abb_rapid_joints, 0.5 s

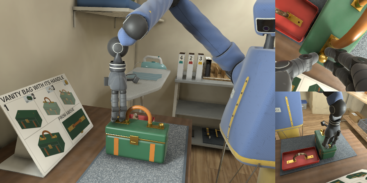R joints 133 -4 -117 95 -55 40 80, 664 232 162, -1 0 -100, -37 93 1, 11, tips 0 -17 177, 15 16 178, -15 16 179. Torso joints 488. Camera 497 1051 496, 10 -96 -27, -99 -12 5
MoveAbsJ [133.1,-4.2,-117.1,95.2,-54.9,40.2,80.1], vmax, fine, tool0;
g_MoveTo 10.9;
Set_thumb [0.0,-17.0,176.9];
Set_index [15.2,16.4,178.2];
Set_middle [-15.2,16.3,178.7];
Set_torso [488.1];

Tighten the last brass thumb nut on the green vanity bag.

MoveAbsJ [131.3,-3.4,-114.8,94.9,-58.3,38.8,92.5], vmax, fine, tool0;
g_MoveTo 0.0;
Set_thumb [0.0,-7.9,173.2];
Set_index [15.2,10.3,175.4];
Set_middle [-15.2,8.3,175.9];
